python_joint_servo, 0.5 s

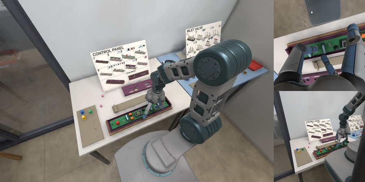R joints 82 -91 7 138 0 34 -23, 341 -124 80, 1 0 -100, 85 53 1, 23, tips 0 -21 157, 111 0 148, 0 21 157, -110 0 149. Torso joints 590. Base. Head -23 52. Camera 8 134 755, 56 -24 -79, -39 -92 0
arm.servo_j([1.430, -1.583, 0.126, 2.416, -0.001, 0.595, -0.400])
arm.gripper.move(0.023)
arm.move_thumb(0.000, -0.021, 0.157)
arm.move_index(0.111, 0.000, 0.148)
arm.move_middle(0.000, 0.021, 0.157)
arm.move_ring(-0.110, 0.000, 0.149)
torso.move(0.590)
base.move(0.000, 0.000, 0.000)
head.move(-0.397, 0.915)

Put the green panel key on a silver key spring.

arm.servo_j([1.276, -1.763, 0.293, 2.176, -0.008, 0.674, -0.137])
arm.gripper.move(0.025)
arm.move_thumb(0.000, -0.022, 0.157)
arm.move_index(0.123, 0.000, 0.139)
arm.move_middle(0.000, 0.022, 0.158)
arm.move_ring(-0.123, 0.000, 0.139)
torso.move(0.594)
head.move(-0.395, 0.915)
